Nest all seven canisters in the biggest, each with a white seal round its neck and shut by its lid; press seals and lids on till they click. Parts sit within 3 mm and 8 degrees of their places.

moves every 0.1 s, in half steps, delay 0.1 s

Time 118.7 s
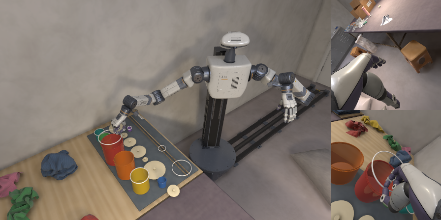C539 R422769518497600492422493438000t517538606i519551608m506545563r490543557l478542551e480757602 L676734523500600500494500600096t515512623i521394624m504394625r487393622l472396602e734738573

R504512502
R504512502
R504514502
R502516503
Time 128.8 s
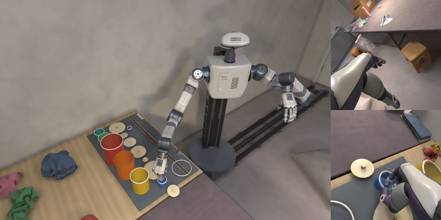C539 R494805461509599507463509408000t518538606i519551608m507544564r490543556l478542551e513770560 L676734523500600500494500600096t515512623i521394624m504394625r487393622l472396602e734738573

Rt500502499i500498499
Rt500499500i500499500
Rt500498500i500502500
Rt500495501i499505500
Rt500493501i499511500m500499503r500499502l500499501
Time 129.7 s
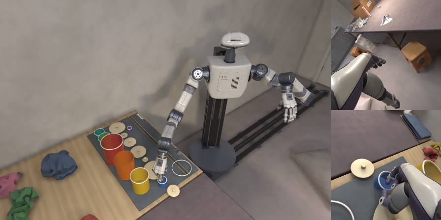C539 R494805461509599507463509408005t518532606i518562608m507544571r490541561l478540555e513770560 L676734523500600500494500600096t515512623i521394624m504394625r487393622l472396602e734738573

Rr500498503l500500503
Rr500500502l500500502
Rm500500501r500500502
hold
R500498500r500501501
R503488505r500501501l501499501
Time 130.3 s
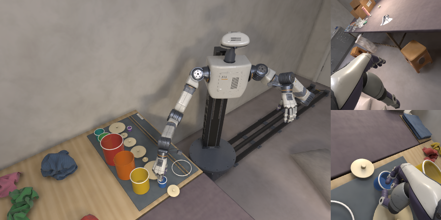C539 R494805461509599507463509408005t518532606i518562608m507543574r490539565l478540559e513770560 L676734523500600500494500600096t515512623i521394624m504394625r487393622l472396602e734738573

R510478515500498500500
R530482538498496501500
R549492561497494502500
R562504579498490504500
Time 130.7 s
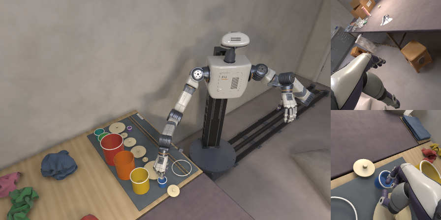C539 R496802464508599506464509407005t518532606i518562608m507543574r490540566l479539560e512772563 L676734523500600500494500600096t515512623i521394624m504394625r487393622l472396602e734738573

R565508584496488505500
R569512586496486505500
R568516584495486503500
R568520584496486505500
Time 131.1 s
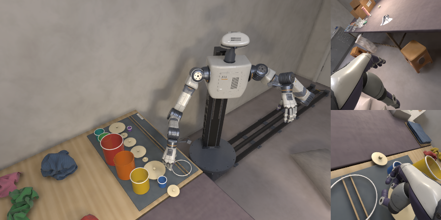C539 R511803482504600503472504404005t518532606i518562608m507543574r490540566l479539560e513784584 L676734523500600500494500600096t515512623i521394624m504394625r487393622l472396602e734738573

R564526582496488505500
R556534571497490502500
R543542553498494501500
R524544530
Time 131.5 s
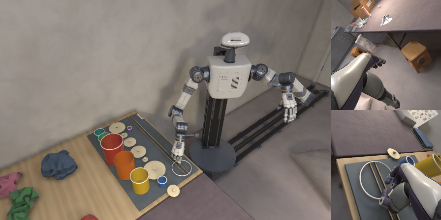C539 R523809498500600500480500402005t518532606i518562608m507543574r490540566l479539560e516789600 L676734523500600500494500600096t515512623i521394624m504394625r487393622l472396602e734738573

R508538511
R501522502500500500500
hold
hold
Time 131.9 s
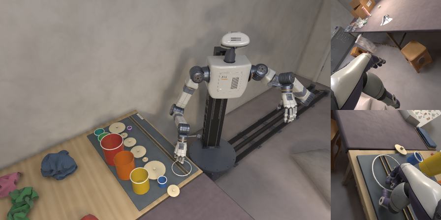C539 R525815500500600500480500402005t518532606i518562608m507543574r490540566l479539560e517790603 L676734523500600500494500600096t515512623i521394624m504394625r487393622l472396602e734738573

hold
R500504500t500505500i500495500
R500510500
Ri501495500
Ri501495500
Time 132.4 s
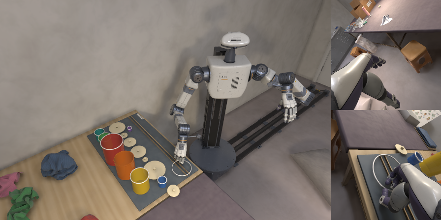C539 R525816500500600500480500402000t518536606i518558608m507543574r490540566l479539560e518790603 L676734523500600500494500600096t515512623i521394624m504394625r487393622l472396602e734738573

Ri501495500
Rt500496500i500495500
Rt500500499i500498499
Rt500503500i500498499
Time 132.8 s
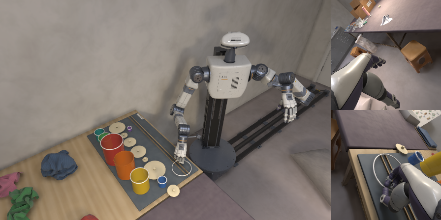C539 R525816500500600500480500402000t518536606i519553608m507543574r490540566l479539560e518790603 L676734523500600500494500600096t515512623i521394624m504394625r487393622l472396602e734738573

hold
Rt500504500i500499500
Rt500500499
R500498500t501503498i501496498m500500498r500500498l500501498
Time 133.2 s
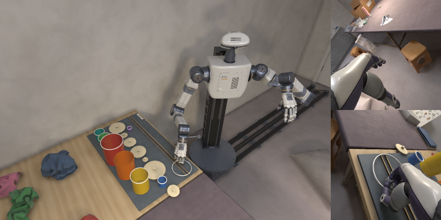C539 R525816500500600500480500402000t517538607i519552608m507543574r490540566l479539560e518790603 L676734523500600500494500600096t515512623i521394624m504394625r487393622l472396602e734738573

R499484498t501503497i501495497m500500497r500500497l501500497
R493466497t501505498m500500497r500500497l501500497
R478446494m500500497r500500497l501500497
R464436491m500500497r500500497
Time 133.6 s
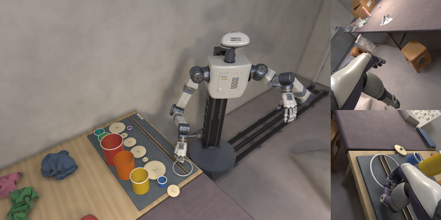C539 R524812500500600500480500402000t517538606i519552608m507543571r490540563l479539557e516789601 L676734523500600500494500600096t515512623i521394624m504394625r487393622l472396602e734738573

R464440491m500500497r500500497l500500498
R473456493m500500497r500500497l500500498
R488478497
Rm500500497r500501498l500501498
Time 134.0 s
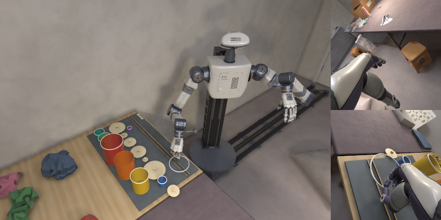C539 R518801498500600500480500402000t517538606i519552608m507543567r490540559l479539554e511786597 L676734523500600500494500600096t515512623i521394624m504394625r487393622l472396602e734738573

hold
hold
Rm500501498r499501499l500501499
hold
R500502500
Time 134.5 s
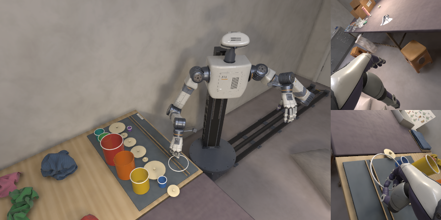C539 R518801498500600500480500402000t517538606i519552608m507544563r490541557l478541552e511786597 L676734523500600500494500600096t515512623i521394624m504394625r487393622l472396602e734738573

Rr500502499
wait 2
R492484499
R479468498
R452448495500502500500
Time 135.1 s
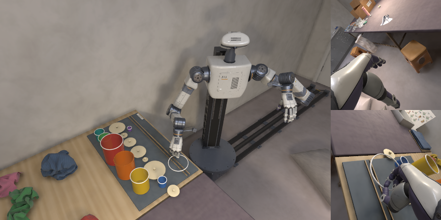C539 R516798498500600500480500402000t517538606i519552608m507545563r490543556l478541551e510785596 L676734523500600500494500600096t515512623i521394624m504394625r487393622l472396602e734738573

R428442495500504500500
R408440492500506500500
R398444492500508500500
R395450491500508500500
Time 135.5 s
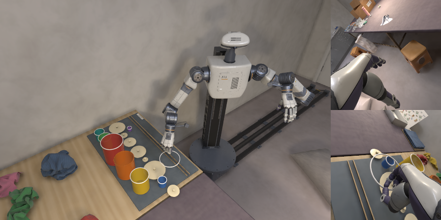C539 R499786497500600500476500403000t517538606i519552608m507545563r490543556l478541551e502779592 L676734523500600500494500600096t515512623i521394624m504394625r487393622l472396602e734738573

R394458492501508502500
R391464492501508502500
R390468490500510500500
R386474488500510500500
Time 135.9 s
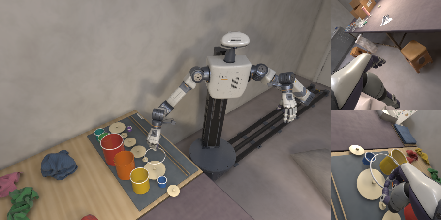C539 R477779495500600501471501404000t517538606i519552608m507545563r490543556l478541551e494771589 L676734523500600500494500600096t515512623i521394624m504394625r487393622l472396602e734738573

R384480489500508500500
R385486491501508502500
R385492491500508503500
R395500491498506501500
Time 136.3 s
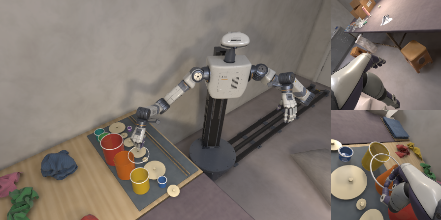C539 R453775494500600501465501406000t517538607i519552608m507545563r490543556l478541551e488762584 L676734523500600500494500600096t515512623i521394624m504394625r487393622l472396602e734738573

R405506492500504500500
R429510494
R452512495500502503500
R479510498
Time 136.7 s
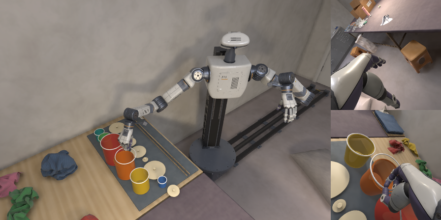C539 R438777493501600501463502407000t517538607i519552608m507545563r490543556l478541551e485756581 L676734523500600500494500600096t515512623i521394624m504394625r487393622l472396602e734738573

hold
hold
hold
R500500500
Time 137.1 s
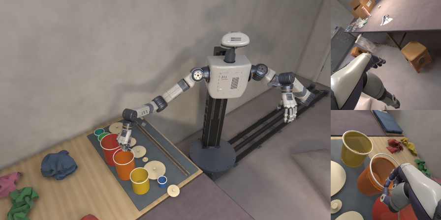C539 R437778493500600501463501407000t517538607i519552608m507545563r490543556l478541551e485756581 L676734523500600500494500600096t515512623i521394624m504394625r487393622l472396602e734738573

R499504498
R496510498
R498516497500500497500
R498518497
R499514498
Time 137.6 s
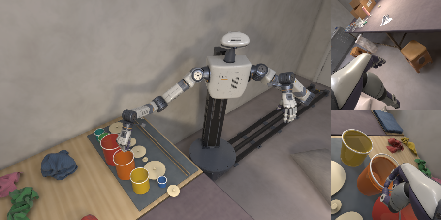C539 R436780492501600501463502407000t517538607i519552608m507545563r490543556l478541551e485756580 L676734523500600500494500600096t515512623i521394624m504394625r487393622l472396602e734738573

R500508503
R501504504
hold
hold
